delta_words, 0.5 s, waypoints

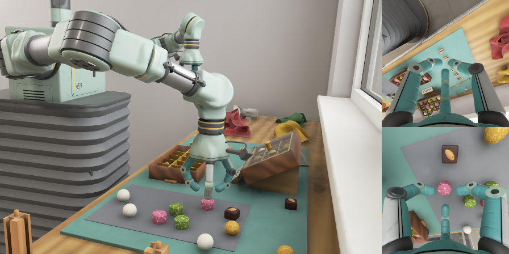R 52 336 770, 0 100 0, -88 0 -47, 44, tips 0 -30 133, 26 15 133, -26 15 133. L 4 154 1382, 1 100 0, 31 0 95, 15, tips 0 15 147, 14 -8 147, -13 -8 147. Base. Camera 384, 1 22 97, 100 -4 0

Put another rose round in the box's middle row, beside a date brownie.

R right 1 down 22 away 1 tipaway 0 open 1t500499500i500500500m500500500 L right 0 open 1t500501500i499501500m501501500 B500500500
